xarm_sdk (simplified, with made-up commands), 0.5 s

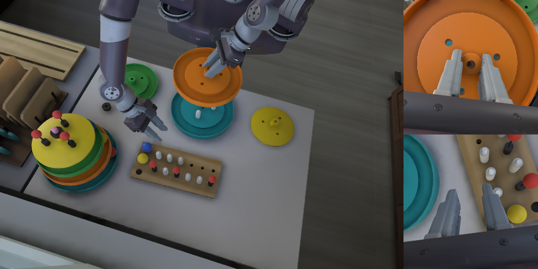R 488 -160 120, 12 56 -82, 98 -22 -1, 32. L 306 -36 256, 17 -49 -86, -94 -34 1, 26. Base. Camera 837 -24 887, -44 0 -90, -16 98 8
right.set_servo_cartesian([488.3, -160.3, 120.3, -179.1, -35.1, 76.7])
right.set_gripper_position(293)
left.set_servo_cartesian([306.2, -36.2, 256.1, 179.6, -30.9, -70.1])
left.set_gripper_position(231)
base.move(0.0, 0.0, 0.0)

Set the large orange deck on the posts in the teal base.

right.set_servo_cartesian([488.4, -160.3, 120.3, -179.1, -35.0, 76.7])
left.set_servo_cartesian([306.5, -35.8, 180.7, 179.7, -31.0, -70.1])
left.set_gripper_position(0)
base.move(-0.2, 0.3, 0.0)
